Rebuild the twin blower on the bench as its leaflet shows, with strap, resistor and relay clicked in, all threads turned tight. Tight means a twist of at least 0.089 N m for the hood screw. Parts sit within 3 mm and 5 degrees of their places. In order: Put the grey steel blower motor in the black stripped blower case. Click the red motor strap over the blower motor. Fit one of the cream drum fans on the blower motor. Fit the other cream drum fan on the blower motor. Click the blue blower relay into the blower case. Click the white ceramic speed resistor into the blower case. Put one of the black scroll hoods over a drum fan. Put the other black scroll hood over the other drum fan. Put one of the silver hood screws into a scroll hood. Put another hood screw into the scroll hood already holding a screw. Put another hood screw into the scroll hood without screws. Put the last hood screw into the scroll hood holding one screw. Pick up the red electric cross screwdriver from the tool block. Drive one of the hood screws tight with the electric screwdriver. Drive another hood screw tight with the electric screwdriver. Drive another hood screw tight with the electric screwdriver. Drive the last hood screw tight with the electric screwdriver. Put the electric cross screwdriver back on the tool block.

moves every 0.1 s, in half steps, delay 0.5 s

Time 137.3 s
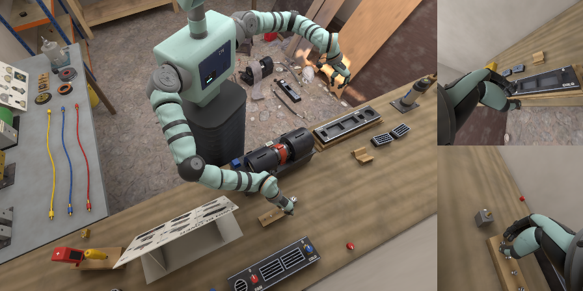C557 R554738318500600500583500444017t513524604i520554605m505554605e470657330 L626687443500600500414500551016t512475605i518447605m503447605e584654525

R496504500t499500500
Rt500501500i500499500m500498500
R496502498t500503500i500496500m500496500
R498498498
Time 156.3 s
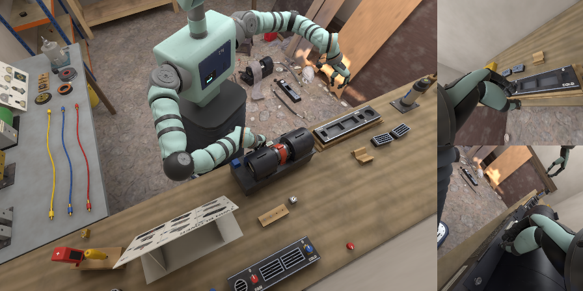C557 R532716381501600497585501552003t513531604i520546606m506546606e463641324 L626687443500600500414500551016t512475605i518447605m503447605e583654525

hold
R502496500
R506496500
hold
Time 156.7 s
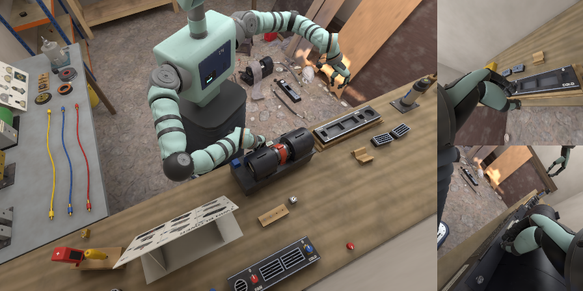C557 R532716380501600497585501553003t513531604i520546606m506546606e463641324 L626687443500600500414500551016t512475605i518447605m503447605e583654525

hold
hold
hold
hold
R492498500
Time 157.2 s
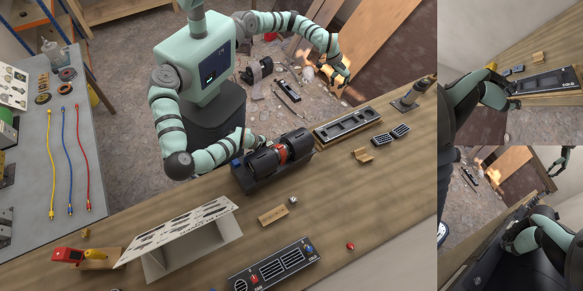C557 R533716380501600497585501553003t513531604i520546606m506546606e464641324 L626687443500600500414500551016t512475605i518447605m503447605e583654525

R488498500
hold
hold
hold
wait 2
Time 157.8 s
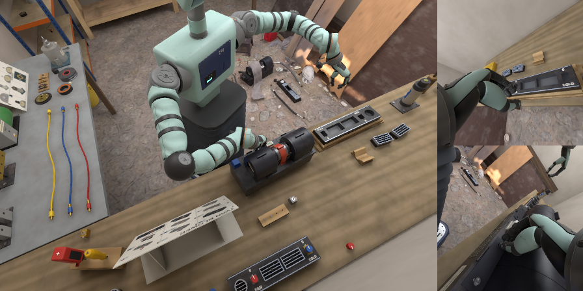C557 R532716380501600497585501553003t513531604i520546606m506546606e464641324 L626687443500600500414500551016t512475605i518447605m503447605e583654525

hold
R500498500
R502498500
R502498500
R500502500
R500504500
R498504500
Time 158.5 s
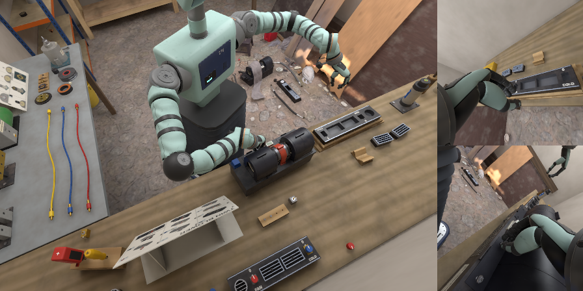C557 R532716380501600497585501553003t513531604i520546606m506546606e463641324 L626687443500600500414500551016t512475605i518447605m503447605e583654525

R498504500
R498502500
hold
hold
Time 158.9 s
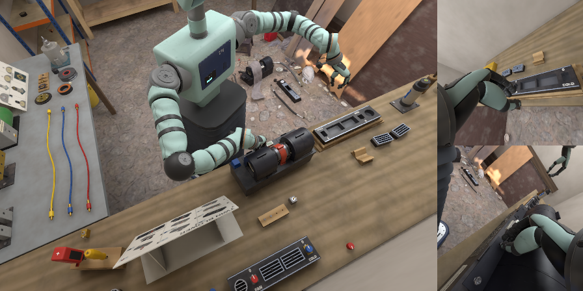C557 R533717380501600497585501553003t513531604i520546606m506546606e464641324 L626687443500600500414500551016t512475605i518447605m503447605e583654525

hold
R498492500
R496484500
R496480502
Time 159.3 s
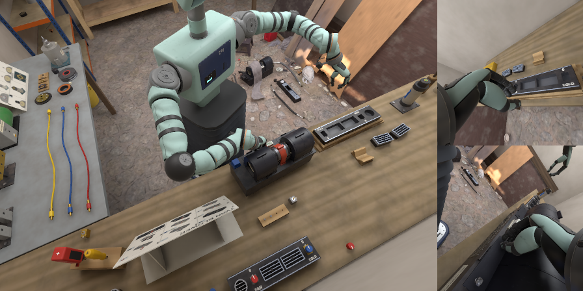C557 R533718380501600497585501553003t513531604i520546606m506546606e464642324 L626687443500600500414500551016t512475605i518447605m503447605e583654525

R498482502
hold
hold
hold
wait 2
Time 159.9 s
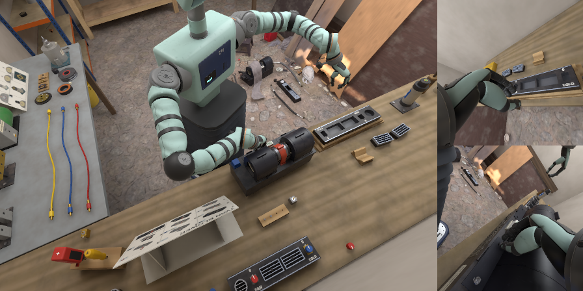C557 R533715381501600497585501553003t513531604i520546606m506546606e464640324 L626687443500600500414500551016t512475605i518447605m503447605e583654525

R498502500
R498508500
R500510498
R500510498
R498506500
hold
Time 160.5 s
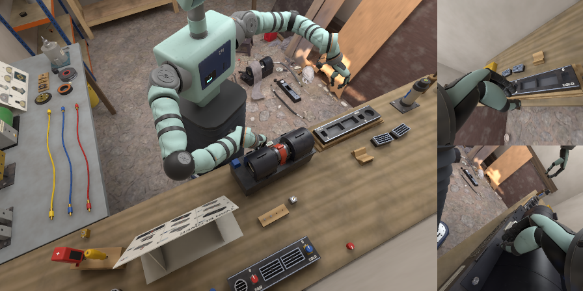C557 R533715380501600497585501553003t513531604i520546606m506546606e464640324 L626687443500600500414500551016t512475605i518447605m503447605e583654525

hold
hold
hold
R496498500
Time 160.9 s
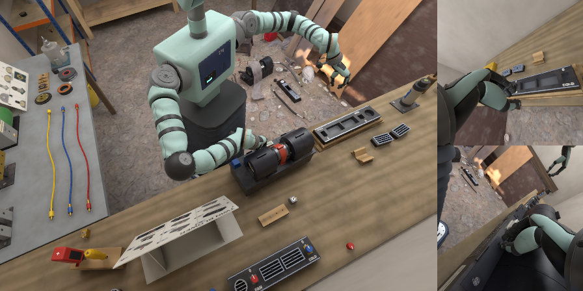C557 R533718380501600497585501553003t513531604i520546606m506546606e464642324 L626687443500600500414500551016t512475605i518447605m503447605e583654525

R494498502
hold
hold
hold
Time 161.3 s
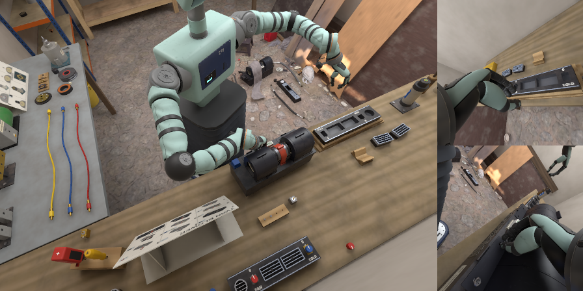C557 R533718380501600497585501553003t513531604i520546606m506546606e464642324 L626687443500600500414500551016t512475605i518447605m503447605e583654525

hold
hold
hold
R498500502
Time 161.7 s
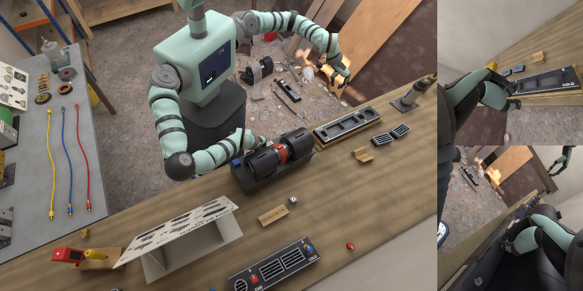C557 R533718380501600497585501553003t513531604i520546606m506546606e464642324 L626687443500600500414500551016t512475605i518447605m503447605e583654525

R498504502
R498506500
R498506500
R498504500t500502500m499499499
R498502500
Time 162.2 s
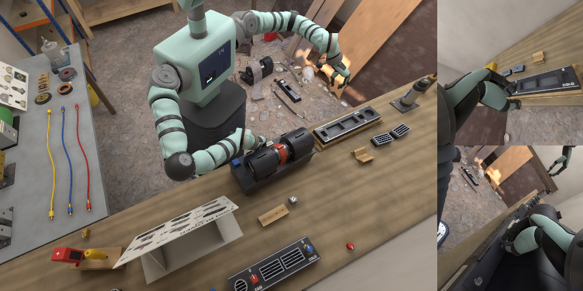C557 R533718380501600497585501553003t513531604i520546606m506546606e464642324 L626687443500600500414500551016t512475605i518447605m503447605e583654525

hold
hold
Ri500499500
R498492500m501500500
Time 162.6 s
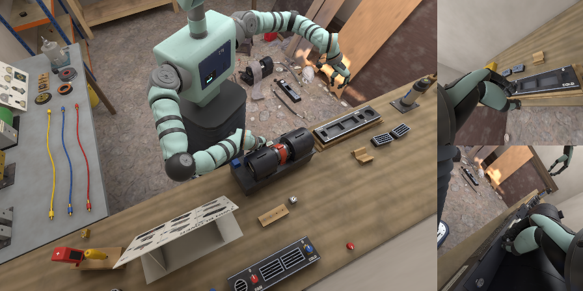C557 R533719381501600497585501553000t513532604i520545605m506546606e464643324 L626687443500600500414500551016t512475605i518447605m503447605e583654525

R498486500t500502499
R498482500
R496482500
hold
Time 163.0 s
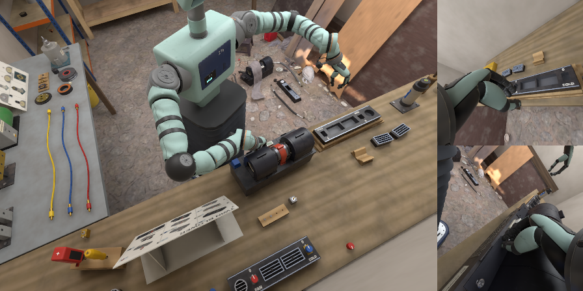C557 R533719381501600497585501553000t513533604i520545605m505545605e464643324 L626687443500600500414500551016t512475605i518447605m503447605e583654525

hold
hold
hold
R498496500
